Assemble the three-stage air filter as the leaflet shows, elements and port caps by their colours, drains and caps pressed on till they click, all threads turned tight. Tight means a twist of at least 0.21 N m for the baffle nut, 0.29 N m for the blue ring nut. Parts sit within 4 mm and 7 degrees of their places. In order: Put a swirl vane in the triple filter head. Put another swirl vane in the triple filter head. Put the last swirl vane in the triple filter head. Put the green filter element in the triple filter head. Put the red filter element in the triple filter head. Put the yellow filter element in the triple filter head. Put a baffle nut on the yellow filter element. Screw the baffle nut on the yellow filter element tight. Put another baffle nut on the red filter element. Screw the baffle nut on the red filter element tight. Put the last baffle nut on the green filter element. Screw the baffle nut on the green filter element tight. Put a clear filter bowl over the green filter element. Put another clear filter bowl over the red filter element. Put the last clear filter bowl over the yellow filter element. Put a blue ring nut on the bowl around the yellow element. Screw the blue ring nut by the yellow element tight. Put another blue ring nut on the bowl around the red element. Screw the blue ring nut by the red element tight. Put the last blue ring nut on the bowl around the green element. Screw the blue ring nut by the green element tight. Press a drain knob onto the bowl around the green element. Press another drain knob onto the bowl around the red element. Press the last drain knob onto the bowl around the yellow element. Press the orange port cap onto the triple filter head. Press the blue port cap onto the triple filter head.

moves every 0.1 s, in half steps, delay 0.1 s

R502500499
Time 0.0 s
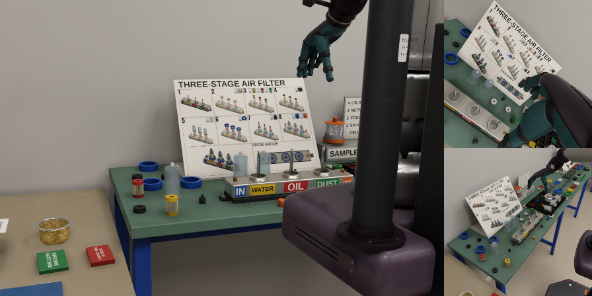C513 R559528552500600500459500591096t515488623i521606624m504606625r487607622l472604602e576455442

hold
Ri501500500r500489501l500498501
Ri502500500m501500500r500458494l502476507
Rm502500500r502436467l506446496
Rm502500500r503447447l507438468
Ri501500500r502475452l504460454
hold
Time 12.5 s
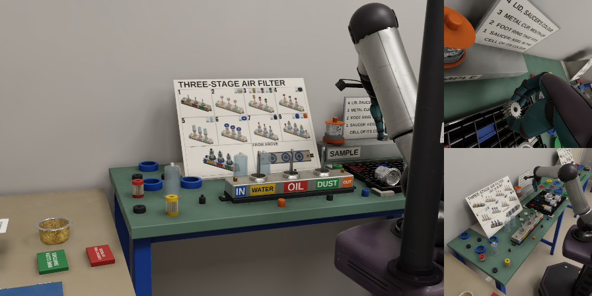C513 R622577619518598491549499587025t515527624i524567625m506567625r490542556l478541551e581498517

R364482393e481470381
R362482394e495472385
R364482393
R362480394
R362480394
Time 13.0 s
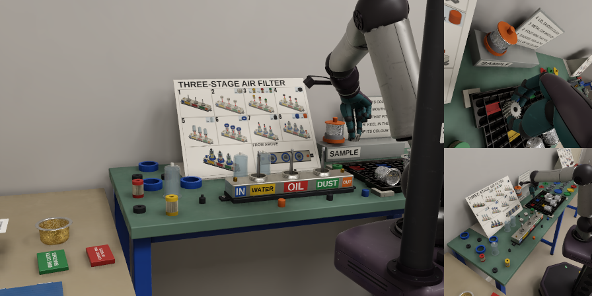C513 R594574599517598491548500588025t516527624i524567625m506567625r490543556l478542551e580493494

R362480394
R364478393499498498500
R365478394
R362478394
R362478394
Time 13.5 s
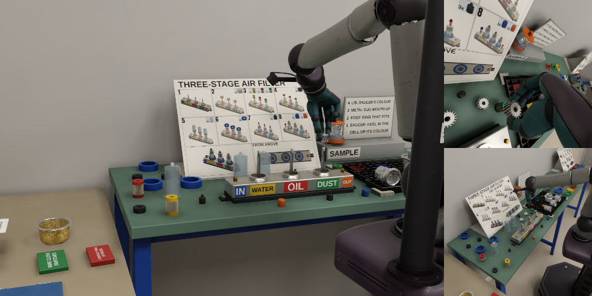C513 R567570578518598491547499588025t516527624i524567625m506567625r490543556l478542551e585490482

R362478394
R362478394498500501500
R362480394e456516463
R369482399498498501500e449520464
R381488408e446524463
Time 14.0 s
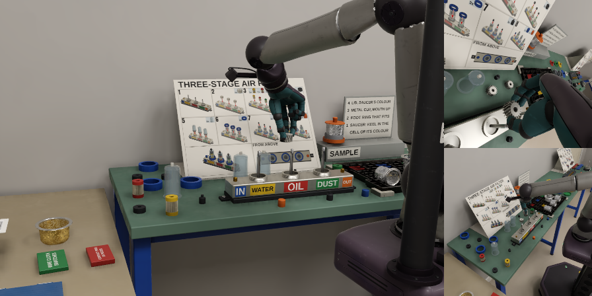C513 R539566558518598491547500588025t516527624i524567625m506567625r490543556l478542551e580493475

R409500429
R438510449
R467512470
hold
hold
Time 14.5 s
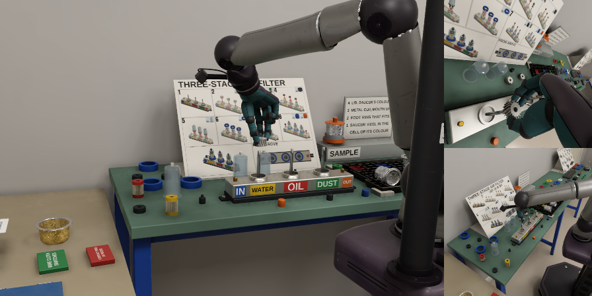C513 R526567548518598491546500589025t516527624i524567625m506566625r490543556l478542551e573496472

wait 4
R504498502
R505498504
hold
hold
hold
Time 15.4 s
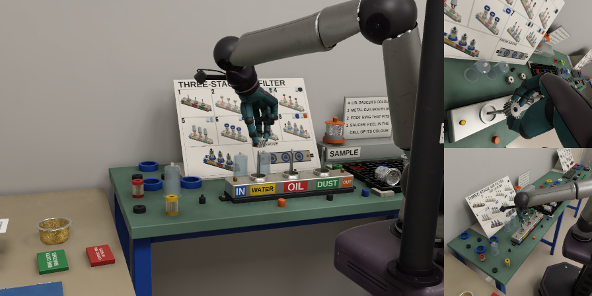C513 R526567548518598491546500589025t516527624i524567625m506566625r490543556l478542551e573496472

hold
R503508498501500502500
R505516496
R505522496
R503524498501500502500
R502532499
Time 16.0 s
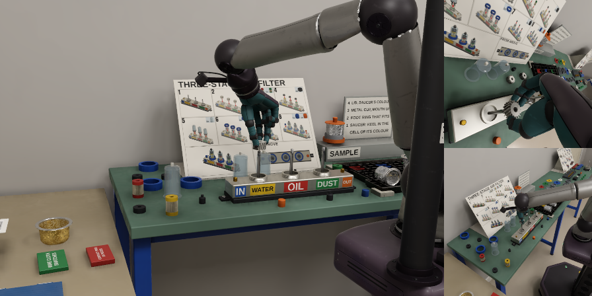C513 R526570548517598491546500589025t516527624i524567625m506566625r490543556l478542551e573496471

R502540499
R503550500
R503558500
R503562500
R502560499
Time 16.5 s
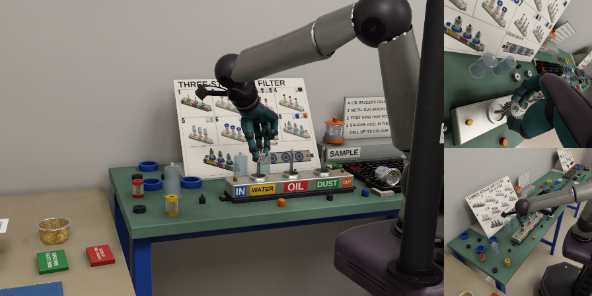C513 R526579548517598491546500589025t516527624i524567625m506566625r490543556l478542551e569498471

R503550498
R503536500
R504522499
hold
hold
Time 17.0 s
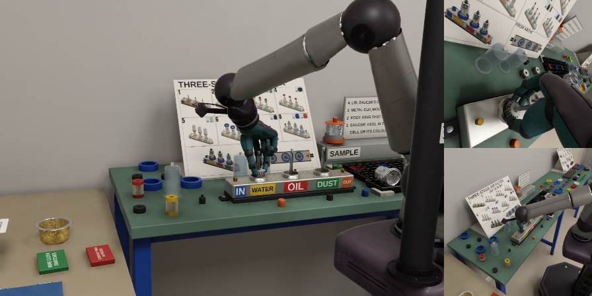C513 R526587548517598492546500589025t515527624i524567625m506566625r490543556l478542551e566500470

hold
R503498500500500500500
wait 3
R502500499500496500500t502515496i499493498m499492497
R500502497498494501500t501506499i500497500m500497499
Rt500499500i500501500m500501500
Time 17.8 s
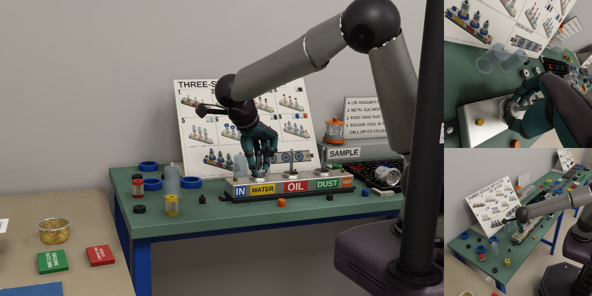C513 R526587548517598492545500589025t516526624i524567625m506566625r490543556l478542551e566499470

Rt500497500i500503500m501503500
R502504499500498500500t500496500i500505500m500505500
Rt499494500i500508500m500508500r500499504l500499503
Ri500509501
Ri500509501m500504500r500498507l501498506
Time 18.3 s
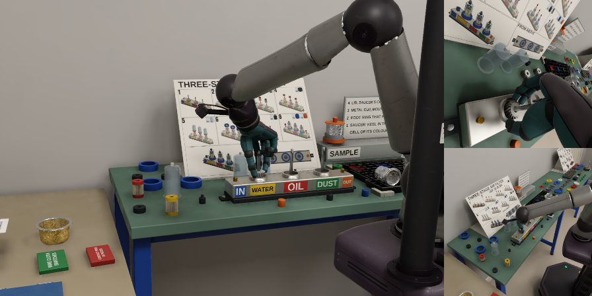C513 R526588548517598492543500590040t515520625i524574625m506574625r490542559l478541553e567499470

Rt500499500i500501500m500501500l500499503
Rr500500503
R503488500r500500502l501499503
R503470500r500500502
R504436502i500499500
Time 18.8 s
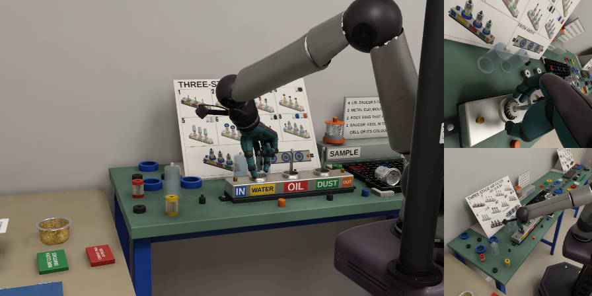C513 R526586548517598492543500590042t515518624i524575625m506575625r490541564l479539558e567499470

R505400504r500500502l500500502
R524390527501506502500r500499501
R555406568504518505500
R583438608506526508500i500501500
R602464631507530509500
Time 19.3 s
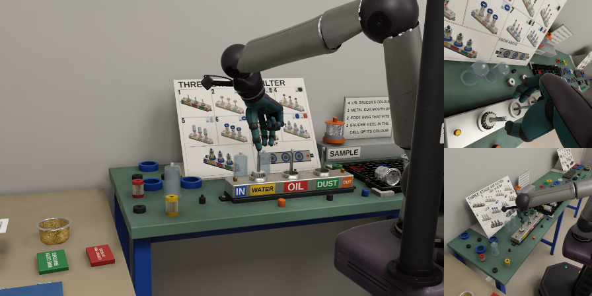C513 R532569556514599493550499587041t515518624i524575625m506575625r490540566l479539560e575495474

R609484641507532509500
R611492644507532509500
R611496644510534510500t500499500m500501500
R613498646510534510500
R610500640510532510500
